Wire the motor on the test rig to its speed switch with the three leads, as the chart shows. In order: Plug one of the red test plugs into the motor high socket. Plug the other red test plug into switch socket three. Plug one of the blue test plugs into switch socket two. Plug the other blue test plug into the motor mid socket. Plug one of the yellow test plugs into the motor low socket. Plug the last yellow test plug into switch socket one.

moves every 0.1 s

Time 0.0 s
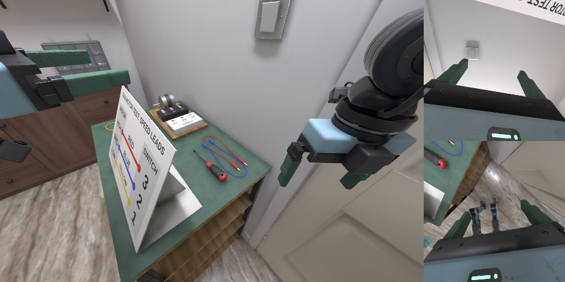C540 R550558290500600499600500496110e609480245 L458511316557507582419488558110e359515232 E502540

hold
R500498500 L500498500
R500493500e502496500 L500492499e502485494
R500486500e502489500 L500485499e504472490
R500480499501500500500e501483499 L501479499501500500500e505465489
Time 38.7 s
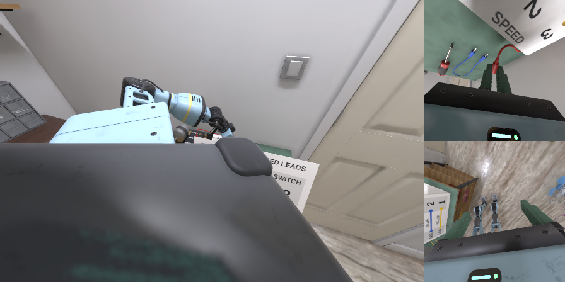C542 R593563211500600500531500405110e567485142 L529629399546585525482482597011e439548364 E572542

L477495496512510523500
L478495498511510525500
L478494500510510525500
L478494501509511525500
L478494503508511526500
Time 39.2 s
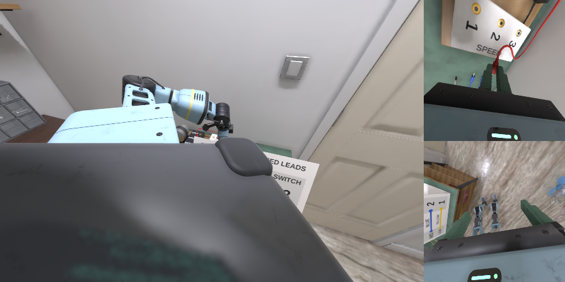C542 R593563211499600500531500405110e567485142 L516625399510593536514463592011e440546364 E572542

L478494505508511526500
L479494507506511526500
L481494510505510527500
L483495514504510527500
L486496517503510527500
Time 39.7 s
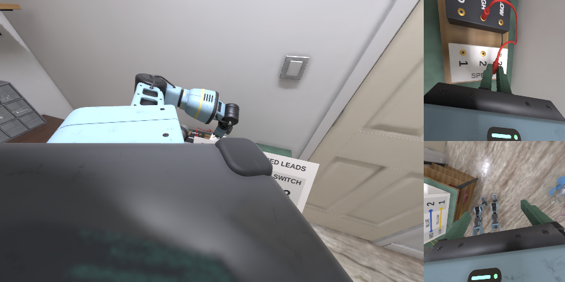C542 R593563211500600500531500405110e567485142 L506622404474585546548470582011e449546367 E572542

L489498518502509527500
L492500518502509527500
L494503517501508525500
L495506515500506521500
L497507511500504515500e524504503
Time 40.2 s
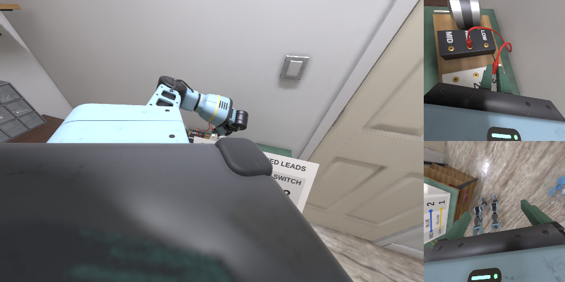C542 R593563211500600500531500405110e567485142 L502623413446566552567496574011e464550371 E572542

L499507507500503510500
hold
L500501501
L499500500500500500500
hold
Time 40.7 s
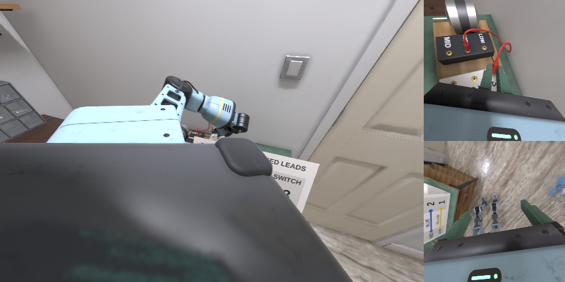C542 R593563211500600500531500405110e567485142 L502624414443563553569500573011e469550371 E572542

hold
L500501501502500502500
L500502501505500505500
L500503501508500508500
L500504501511500511500
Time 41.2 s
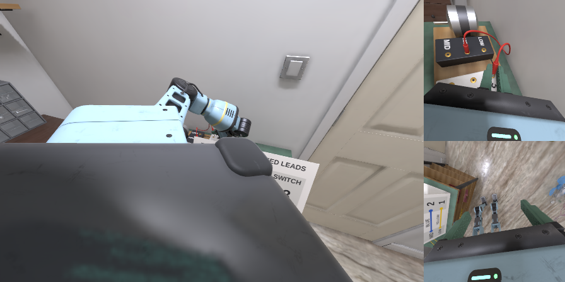C542 R593563211499600500531500405110e567485142 L502625415438552558569500573011e473552371 E572542

L500505502512500513500
L500504502512500513500
L500503501509500510500
L500502500506500506500
L500501500503500503500
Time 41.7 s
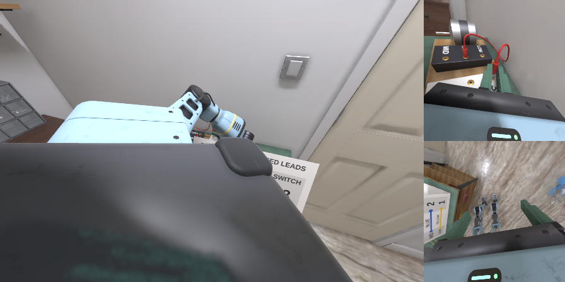C542 R593563211499600500531500405110e567485142 L502626415431531565568500573011e484557370 E572542

hold
hold
hold
L499502500
L499504500
L500506500
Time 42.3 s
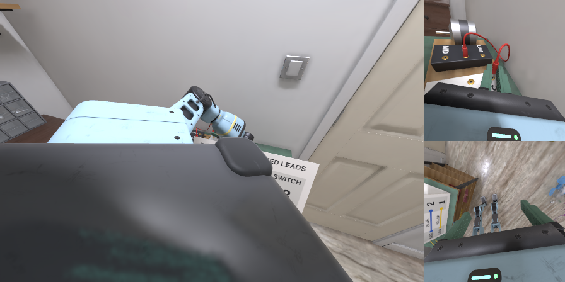C542 R593563211499600500531500405110e567485142 L502628415430530565569500573011e485558370 E572542

L500506500
L500505499
L500505499
hold
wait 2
L500504499
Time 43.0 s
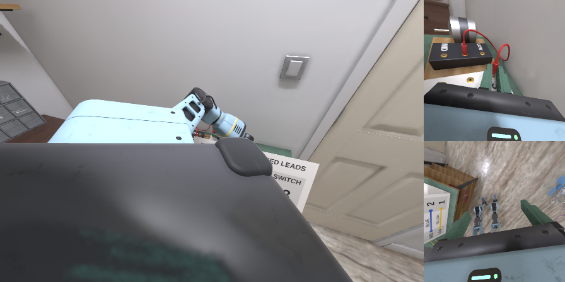C542 R593563211499600500531500405110e567485142 L502629416430529566569499573011e486559369 E572542

L500505499
L500506499
L500507499
hold
hold
